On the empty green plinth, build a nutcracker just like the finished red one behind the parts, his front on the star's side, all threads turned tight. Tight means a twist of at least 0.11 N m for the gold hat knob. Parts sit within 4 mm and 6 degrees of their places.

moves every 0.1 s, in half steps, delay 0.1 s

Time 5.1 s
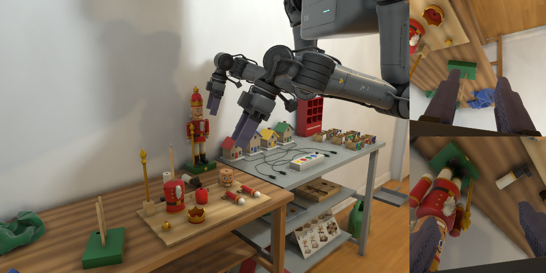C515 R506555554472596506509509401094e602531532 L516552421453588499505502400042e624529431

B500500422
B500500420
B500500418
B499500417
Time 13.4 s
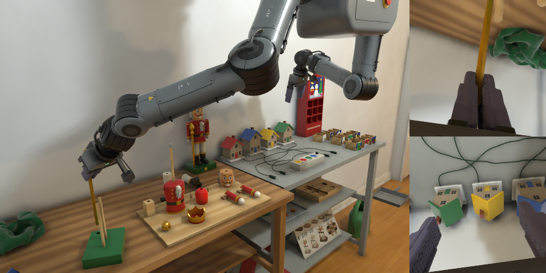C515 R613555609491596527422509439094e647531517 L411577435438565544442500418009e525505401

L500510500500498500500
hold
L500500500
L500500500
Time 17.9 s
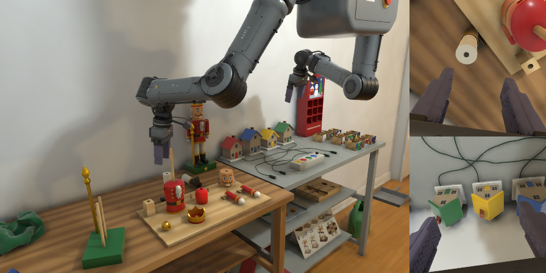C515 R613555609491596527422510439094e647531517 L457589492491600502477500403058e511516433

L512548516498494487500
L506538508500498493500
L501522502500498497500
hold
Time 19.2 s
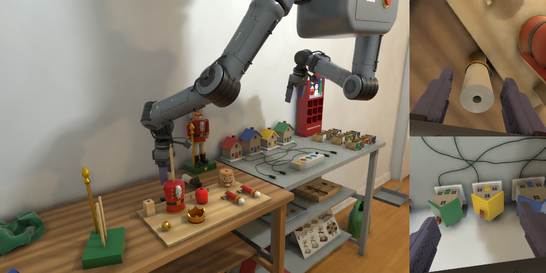C515 R613555609491596527422509439094e647531517 L459610495501600500481500402058e508517442

L500504500500500500460
L498500501500500500468
hold
hold
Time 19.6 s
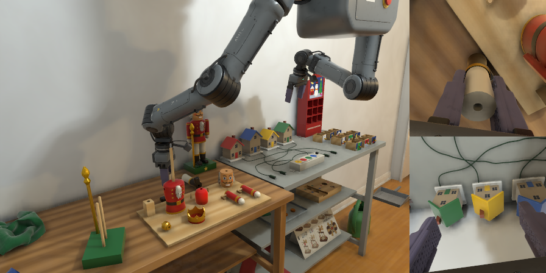C515 R613555609491596527422509439094e647531517 L458612495500600500481500402031e508517443

hold
hold
hold
L500480500
L503456500
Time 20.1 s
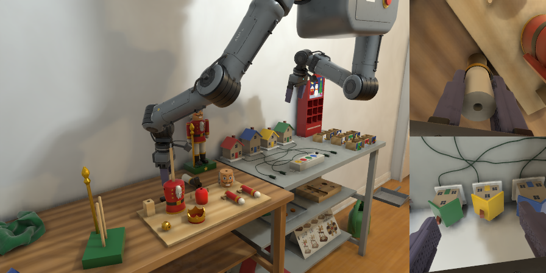C515 R613555609491596527422509439094e647531517 L459612495500600500481500402031e508517442

L504434499502500503500
L515424496503500508500
L531420494507500512500
L546420491509500516500e531494429
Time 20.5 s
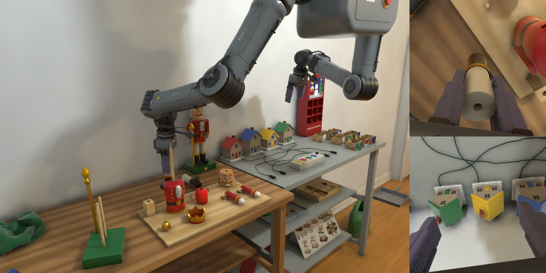C515 R613555609491596527422509439094e647531517 L461597495495600502481502402031e510517437

L560430487510500517500e518474408
L572440486510500517500e504452399
L582450486512500516500e512450403
L588456486512500516500e535462413
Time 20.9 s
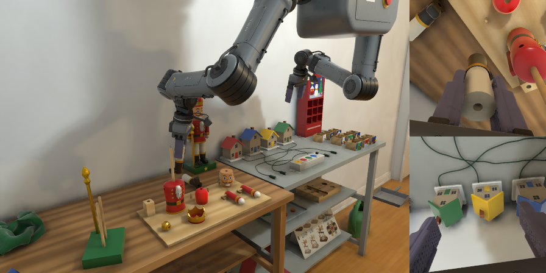C515 R613555609491596527422509439094e647531517 L475582492482598510480506402031e514512418

L589464485510502517500e554468419
L585468486510502517500e556456418
L569476488510500513500e535448431
L552484489508500511500
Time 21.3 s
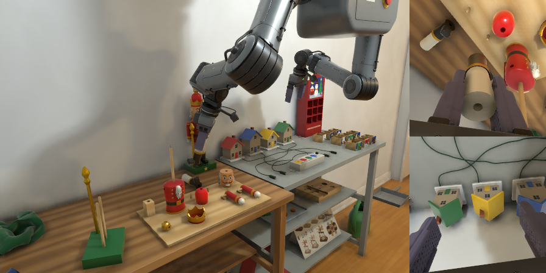C515 R613555609491596527422509439094e647531517 L494575489470594518479511403031e524504400

L542486493507500510500
L541488494504500509500
L538490497506500508500
L531490494505500506500
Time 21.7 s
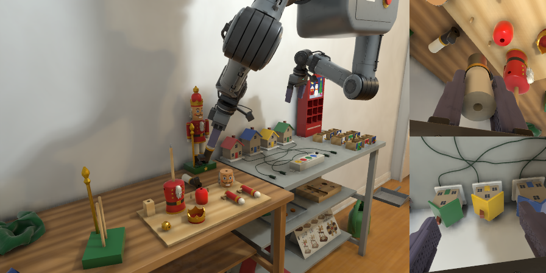C515 R613555609491596527422509439094e647531517 L504572487464591521477514404031e522491391

L528490491505498506500
L530494493504498505500
L526494491501498504500
L515496494
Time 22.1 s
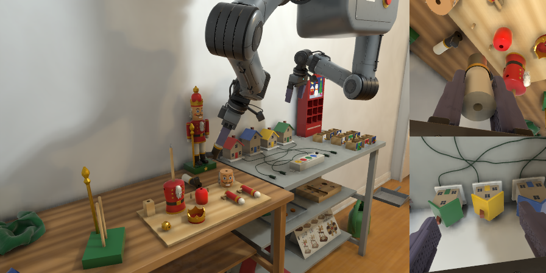C515 R613555609491596527422509439094e647531517 L511570486461589524477516404031e514487393

hold
hold
L498500501501500502500
hold
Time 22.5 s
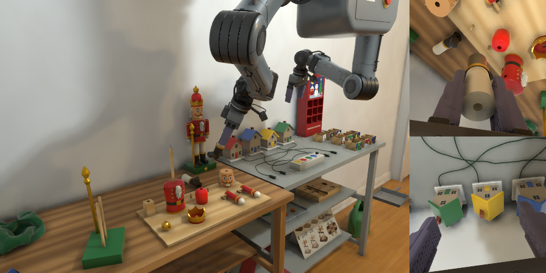C515 R613555609491596527422509439094e647531517 L512570485460588524478516404031e516490394

hold
hold
hold
R500504500 L500504500
R500516500e498516501 L500514500e500516500
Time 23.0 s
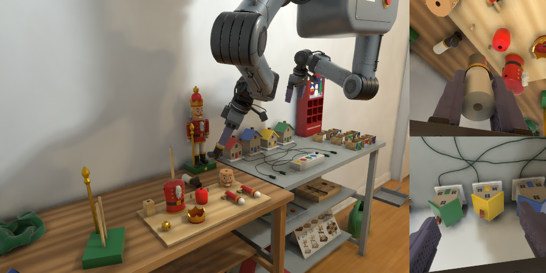C515 R613555609491596527422509439094e647531517 L512570485459588524477516404031e516491394

R500532500e497534500 L500530500e499532498
R500544500e502544499 L500544500e500542500
R500550500e510542500 L500552500e503544500
R500546500e507540500 L500546500e503542500
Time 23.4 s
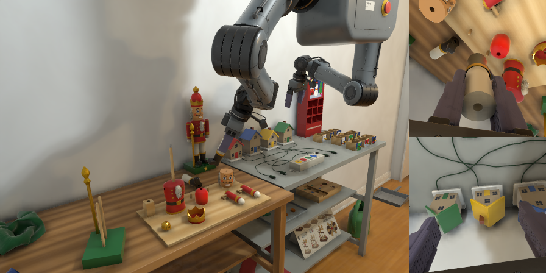C515 R613563609490596527422509439094e647537517 L512578485459588524477516404031e516497394

R502542499e502540499 L500540500e500540500
R500538500e497540500 L498538501e497538500
R500538500e497540500 L500538500e497538500
R500538500e497540500 L500538500e500538500
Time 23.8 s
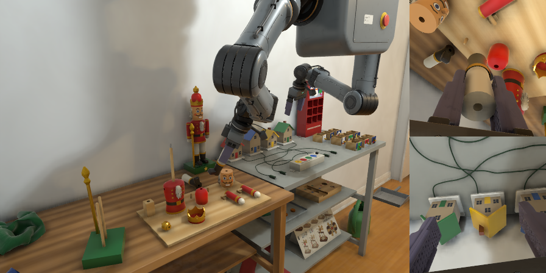C515 R613572609491596527422509439094e648546517 L512587485459588524477516404031e517506394

R500532500e493540500 L500530500e499538498
R500516500e490530500 L500516500e497526500
hold
hold
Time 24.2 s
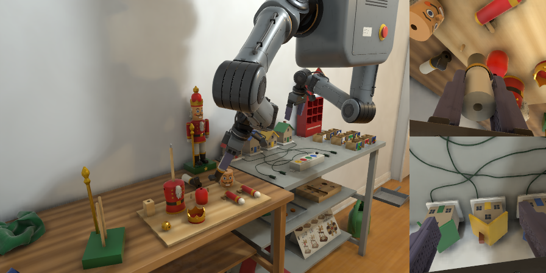C515 R613577609491596527422509439094e647554517 L512592485459588524477516404031e516513394

hold
hold
hold
Le517506492
Le541512484
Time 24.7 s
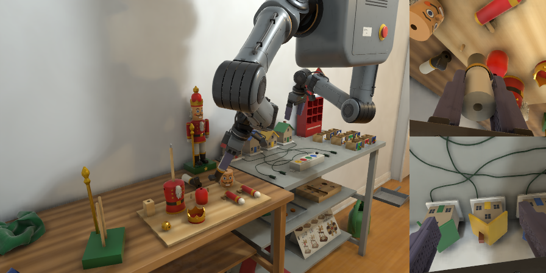C515 R613577609491596527422509439094e647554517 L512592485459588524477516404031e516514394

Le555516480
Le564516482
Le566516485
Le569516488
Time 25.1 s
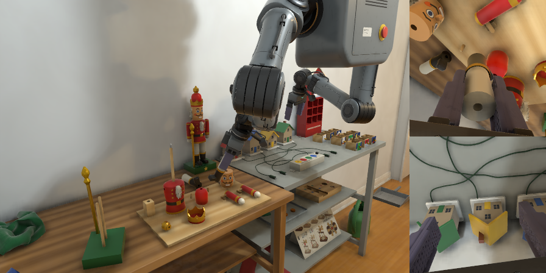C515 R613577609491596527422509439094e647554517 L512592485460588524477516404031e527517390

Le571518491
L490490493498500501500
L474476479495502504500
L453462465486504505500e455452481
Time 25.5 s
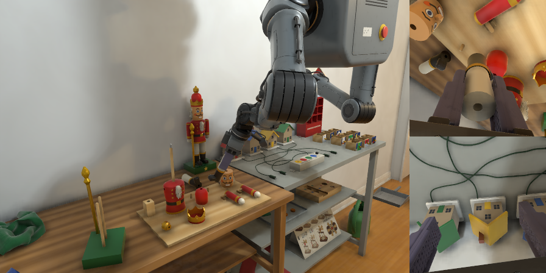C515 R614577609491596527422510439094e647554517 L511592485459588523477515404031e539519388

L439456453474506509500e446450485
L430454448470508513500e504476485
L422454444467506513500e580514487
L423460438468504511500e624550509
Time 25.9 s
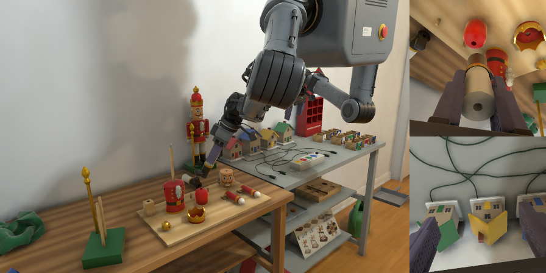C515 R613577609490596527422509439094e647554517 L499583475454588511472498404031e534510384

L424462440472504509500e619564531
L426464446475504507500e590566550
L418464442475504504500
L418466439478504501500
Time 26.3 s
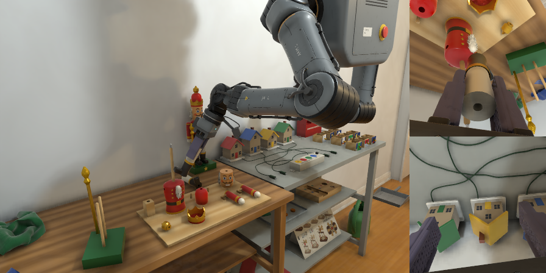C515 R613577609491596527422509439094e647554517 L483574462449586494470475408031e561524391

L417468437480504497500
L413470435482502493500
L413472438489502488500
L414474440494502485500
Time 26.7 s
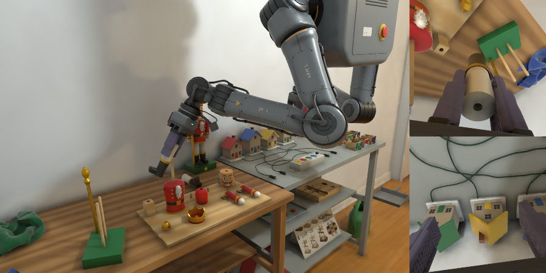C515 R613577609491596527422509439094e647554517 L465568449452586483466463413031e568544416

L415478441498504481500
L414480440501504479500
L415484441505504474500
L416486443508506471500
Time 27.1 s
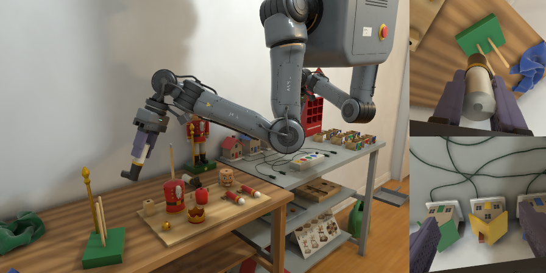C515 R613577609491596527422509439094e647554517 L448563435464592483458468415031e548553438

L418492444511506469500
L423500448513506470500
L436510456512506473500
L451522465512506476500
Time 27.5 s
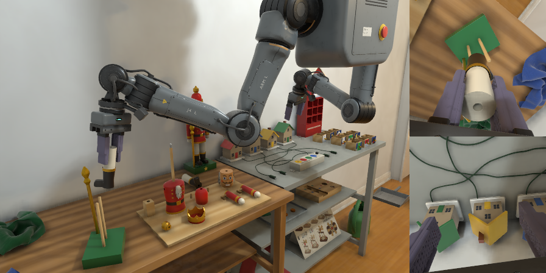C515 R613577609490596527422509439094e647554517 L430562423486599492449486415031e519546442

L469532479508504484500
L483534490504502492500
L493522498
L497506500
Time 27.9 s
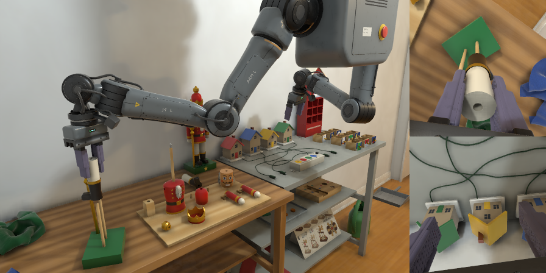C515 R613577609491596527422509439094e647554517 L423569417500600499445499416031e507539441

hold
L500500500
L500502500
L500506500
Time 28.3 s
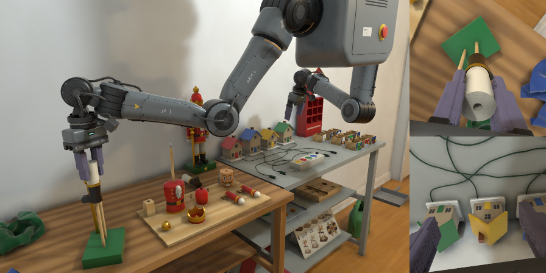C515 R613577609491596527422509439094e647554517 L423569417500600499445499417031e507539441

L500512500
L500516500
L500516500
L500514500
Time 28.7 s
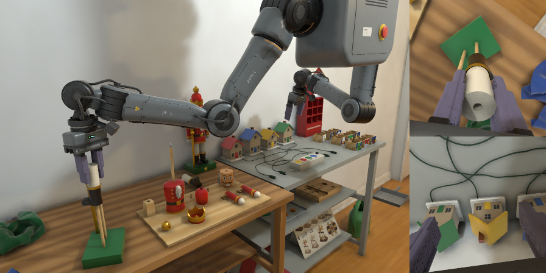C515 R613577609491596527422509439094e647554517 L423572417500600499445499417031e507539441

L500512500
L500508500
hold
hold
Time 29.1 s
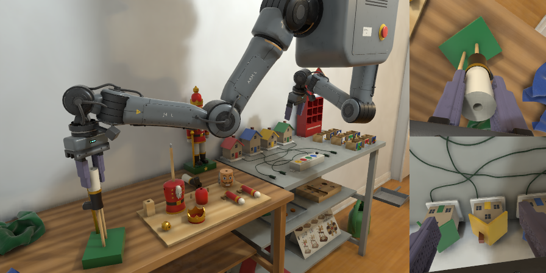C515 R613577609491596527422509439094e647554517 L423574417500600499445499417031e508540441

L500502500
L500518500
L500538500
L500554500
